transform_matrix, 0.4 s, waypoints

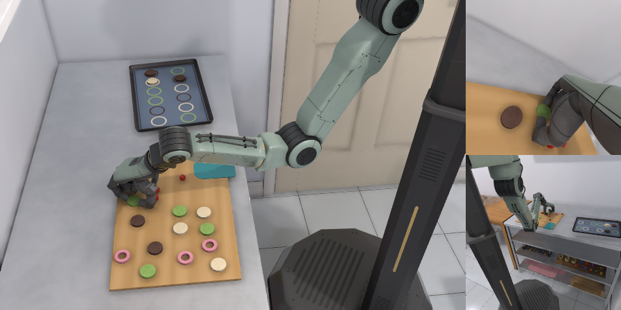R 543 431 808, 3 0 -100, 100 8 3, 18, tips 22 30 129, 23 81 131, 8 53 90, -14 49 80. Base. Camera -112 1126 1796, 35 -66 -67, -89 -46 0
matrix: -0.082 0.996 0.026 0.543 0.997 0.081 0.004 0.431 0.002 0.026 -1.000 0.808; gripper: 0.018; thumb: 0.022 0.030 0.129; index: 0.023 0.081 0.131; middle: 0.008 0.053 0.090; ring: -0.014 0.049 0.080
base: 0.000 0.000 0.000

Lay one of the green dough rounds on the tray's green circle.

matrix: -0.081 0.996 0.024 0.544 0.997 0.081 0.001 0.430 -0.001 0.024 -1.000 0.811; gripper: 0.017; thumb: 0.022 0.030 0.128; index: 0.023 0.080 0.130; middle: 0.008 0.053 0.087; ring: -0.014 0.049 0.077
